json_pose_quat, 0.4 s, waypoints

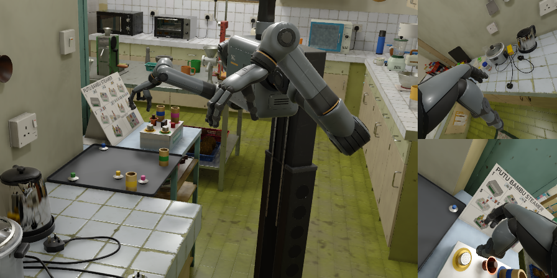R 332 -584 185, 1 -1 -100, 77 -63 1, 56, tips 16 10 123, 27 82 125, 6 83 125, -13 40 66. L 381 471 457, 0 0 -100, -100 0 0, 96, tips 17 13 122, 29 -106 123, 6 -107 125, -18 -107 121. Base. Camera 879 1476 791, -38 -87 -33, -92 38 5
{"right": {"position": [0.332, -0.584, 0.185], "rotation": [0.006, 0.904, 0.428, 0.001], "gripper": 0.056, "thumb": [0.016, 0.010, 0.123], "index": [0.027, 0.082, 0.125], "middle": [0.006, 0.083, 0.125], "ring": [-0.013, 0.040, 0.066]}, "left": {"position": [0.381, 0.471, 0.457], "rotation": [0.000, 0.707, -0.707, 0.000], "gripper": 0.096, "thumb": [0.017, 0.013, 0.122], "index": [0.029, -0.106, 0.123], "middle": [0.006, -0.107, 0.125], "ring": [-0.018, -0.107, 0.121]}, "base": [0.000, 0.000, 0.000]}

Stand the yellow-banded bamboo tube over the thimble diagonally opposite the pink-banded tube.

{"right": {"position": [0.407, -0.456, 0.171], "rotation": [0.003, 0.817, 0.577, 0.004], "gripper": 0.055, "thumb": [0.017, 0.011, 0.123]}, "left": {"position": [0.382, 0.471, 0.457]}}
